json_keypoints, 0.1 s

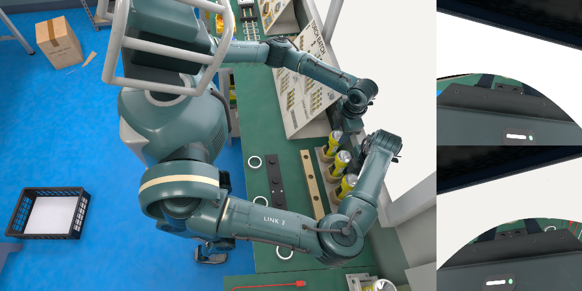R 538 -93 178, 0 0 -100, 0 -100 0, 52. L 539 77 178, 0 0 -100, 0 -100 0, 52. Base. Camera 147 -432 1007, -3 52 -86, 100 -5 -7
{"right": {"points": [538.6, -92.7, 297.9, 538.1, -57.1, 177.9, 538.3, -128.7, 178.0]}, "left": {"points": [539.3, 76.6, 297.9, 538.8, 41.1, 177.8, 538.8, 112.8, 178.0]}, "base": [0.0, 0.0, 0.000]}

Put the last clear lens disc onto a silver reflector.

{"right": {"points": [530.7, -98.9, 305.9, 531.3, -55.3, 185.9, 529.2, -142.9, 186.0]}, "left": {"points": [530.7, 77.2, 304.9, 530.2, 33.7, 184.8, 530.2, 121.3, 185.0]}, "base": [0.2, -0.1, 0.000]}
